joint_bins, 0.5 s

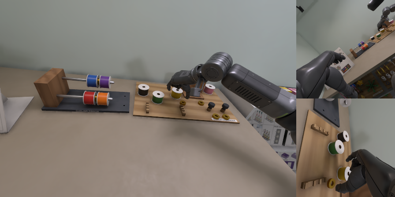R joints 119 70 -86 100 75 -64 -8, 616 -392 870, 24 -35 -90, 84 54 2, 52, tips 15 1 125, 15 92 125, 6 43 74, -10 40 66, -21 39 59. L joints 149 108 -37 128 136 -97 22, 200 330 1067, 45 -21 -87, -79 37 -50, 96, tips 15 12 123, 21 -106 124, 4 -106 125, -13 -107 122, -28 -104 102. Torso joints 98. Base. Head -24 20. Camera 239 -38 1172, 71 -39 -59, -39 -91 13

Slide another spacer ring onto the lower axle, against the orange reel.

124 147 130 133 131 136 98 137 128 128 128 128 128 128 128 128 128 128 128 128 128 128 128 128 128 128 128 128 128 128 255 128 128 128 128 128 128 128 128 128 128 128 128 128 128 128 128 128 128 128 128 128
